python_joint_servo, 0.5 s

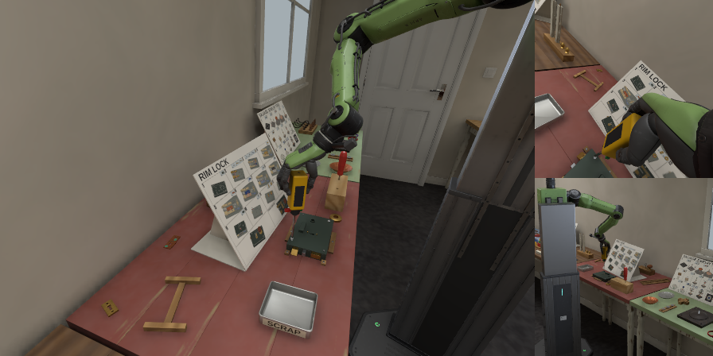R joints -52 67 115 -56 112, 250 -472 207, 1 2 -100, 58 -81 -1, 36, tips 8 20 124, 21 70 125, 4 73 125, -13 67 123. Torso joints 917. Base. Camera 788 -185 550, -72 -52 -45, -60 80 3
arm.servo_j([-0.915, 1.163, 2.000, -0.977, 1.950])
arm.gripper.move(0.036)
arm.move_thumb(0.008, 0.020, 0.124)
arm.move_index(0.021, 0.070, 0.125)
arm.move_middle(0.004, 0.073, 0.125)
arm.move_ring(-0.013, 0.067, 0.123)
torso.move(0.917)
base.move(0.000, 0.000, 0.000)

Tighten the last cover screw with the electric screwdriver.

arm.servo_j([-0.879, 1.113, 1.976, -0.967, 1.890])
arm.gripper.move(0.021)
arm.move_thumb(0.013, 0.054, 0.114)
arm.move_index(0.020, 0.051, 0.119)
arm.move_middle(0.004, 0.058, 0.120)
arm.move_ring(-0.012, 0.069, 0.123)
